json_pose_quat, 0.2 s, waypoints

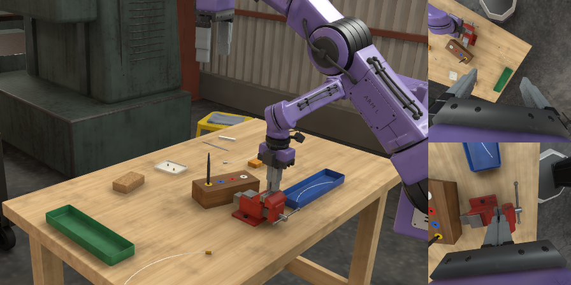R 480 -133 937, 1 0 -100, -96 27 -1, 5. L 569 121 1349, 0 0 -100, 0 100 0, 94. Base. Camera 94 1106 1559, 40 -84 -36, -90 -44 5
{"right": {"position": [0.480, -0.133, 0.937], "rotation": [0.001, -0.603, 0.797, -0.003], "gripper": 0.005}, "left": {"position": [0.569, 0.121, 1.349], "rotation": [0.000, 0.000, 1.000, 0.000], "gripper": 0.094}, "base": [0.000, 0.000, 0.000]}

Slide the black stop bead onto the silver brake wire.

{"right": {"position": [0.479, -0.132, 0.954], "rotation": [0.001, -0.597, 0.802, -0.003], "gripper": 0.000}, "left": {"position": [0.568, 0.121, 1.348]}}
